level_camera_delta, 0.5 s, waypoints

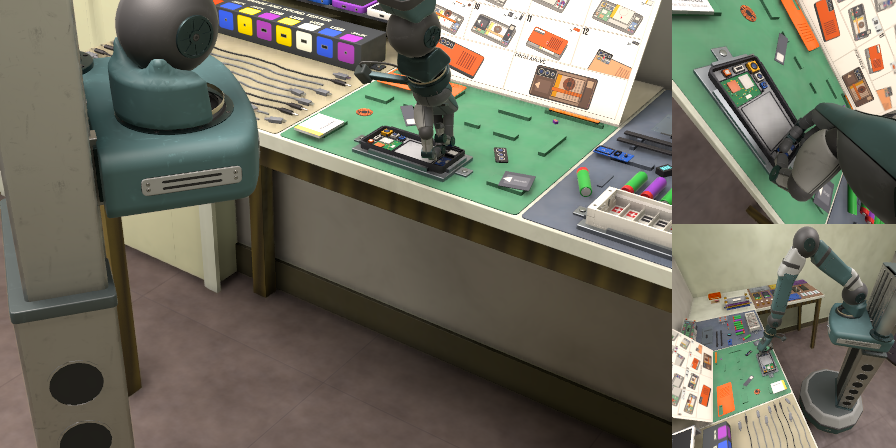R 156 747 1435, 4 95 -30, 46 25 85, 0, tips 17 36 106, 19 55 108, 7 44 65. Base. Camera 767, 0 51 86, 100 0 0

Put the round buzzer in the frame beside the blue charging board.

R500504499500500500500t500503499i500497498m500500501 B500500500
